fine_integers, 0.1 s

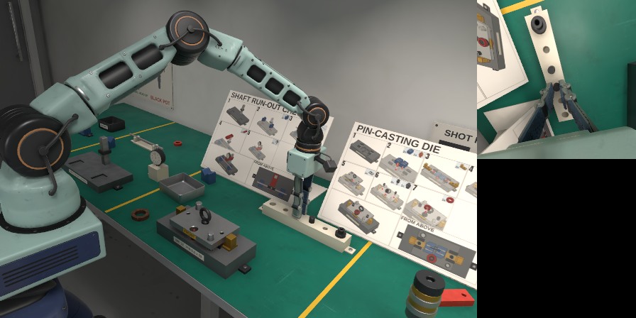R 622 -162 56, 0 0 -100, -99 -13 0, 15. Base. Camera -105 -682 601, 62 66 -42, 75 -67 5
62165,-16244,5561,-23569,20753,-57,1457,0,0,0

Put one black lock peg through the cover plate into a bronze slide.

62166,-16244,6061,-23575,20759,-66,664,-1,9,0
